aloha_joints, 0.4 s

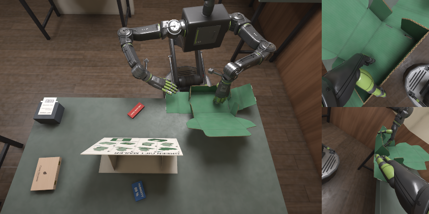R joints 60 91 -61 104 131 -66 -65, 376 -362 809, 5 14 -99, 36 92 15, 30, tips 55 103 75, 27 143 97, 4 153 102, -18 145 97, -40 124 84. L joints 95 12 -86 81 87 -89 45, 471 -17 822, -40 20 -89, -81 37 45, 96, tips 15 10 123, 21 -103 125, 4 -104 125, -13 -105 122, -28 -103 103. Torso joints 227. Base. Camera 991 -486 1763, -45 9 -89, 18 98 1
[1.657, 0.205, -1.508, 1.413, 1.510, -1.546, 0.779, 1.00, 0.015, 0.010, 0.123, 0.021, -0.103, 0.125, 0.004, -0.104, 0.125, -0.013, -0.105, 0.122, -0.028, -0.103, 0.103, 1.054, 1.591, -1.059, 1.819, 2.280, -1.151, -1.128, 0.31, 0.055, 0.103, 0.075, 0.027, 0.143, 0.097, 0.004, 0.153, 0.102, -0.018, 0.145, 0.097, -0.040, 0.124, 0.084, 0.227, 0.000, 0.000, 0.000]

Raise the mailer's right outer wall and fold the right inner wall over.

[1.640, 0.198, -1.515, 1.387, 1.520, -1.545, 0.754, 1.00, 0.014, 0.006, 0.123, 0.021, -0.104, 0.125, 0.004, -0.129, 0.119, -0.013, -0.105, 0.122, -0.028, -0.103, 0.103, 1.093, 1.943, -1.448, 1.924, 2.667, -0.833, -1.494, 0.31, 0.055, 0.103, 0.075, 0.026, 0.144, 0.097, 0.004, 0.153, 0.102, -0.018, 0.144, 0.097, -0.040, 0.124, 0.084, 0.227, 0.000, 0.000, 0.000]
